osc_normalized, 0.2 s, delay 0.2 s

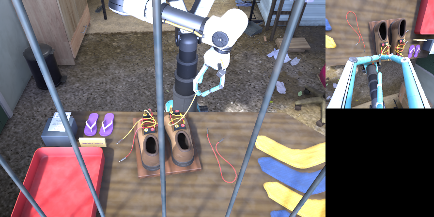R 545 -68 1107, -8 -22 -97, -61 -76 22, 39, tips 0 -8 200, 8 5 199, -52 30 200. Base. Camera 1298 -304 1835, -69 8 -72, 14 99 -2

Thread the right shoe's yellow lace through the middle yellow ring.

[-0.121, 0.072, -0.216, 0.033, 0.087, 0.281, 0.72, 0.000, 0.000, 0.000, 0.000, 0.000, 0.000, 0.000, 0.000, 0.000, 0.000, 0.000, 0.000]
